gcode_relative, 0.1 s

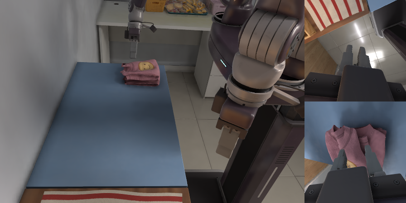R 407 -368 875, 4 49 -87, -5 -87 -49, 42. L 221 352 1050, -1 0 -100, -57 -82 0, 15. Base. Camera 410 660 1391, -9 -79 -60, -100 5 7

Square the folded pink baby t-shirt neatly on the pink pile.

T1 G91 G1 X-0.6 Y0.0 Z0.6 A-1.1 B0.0 C0.5 S41.7
